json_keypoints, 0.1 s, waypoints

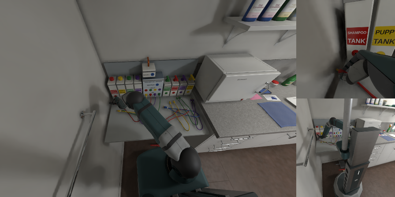R 693 414 862, 16 68 -72, 98 -20 4, 2, tips 18 34 124, 16 59 125, 7 44 65. Base. Head -10 49. Camera 16 160 1661, 64 -11 -76, -17 -99 0
{"arm": {"points": [673.3, 332.2, 948.4, 682.1, 415.7, 862.0, 703.8, 411.4, 862.8], "thumb": [17.8, 34.4, 123.9], "index": [15.8, 58.8, 124.9], "middle": [6.6, 44.3, 64.7]}, "base": [0.0, 0.0, 0.000], "head": [-0.169, 0.861]}

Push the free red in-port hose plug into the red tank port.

{"arm": {"points": [673.9, 332.3, 958.6, 683.1, 415.5, 872.1, 702.7, 411.6, 872.7], "thumb": [19.1, 63.0, 110.7], "index": [21.7, 31.0, 111.2], "middle": [6.6, 44.3, 62.5]}, "head": [-0.171, 0.861]}
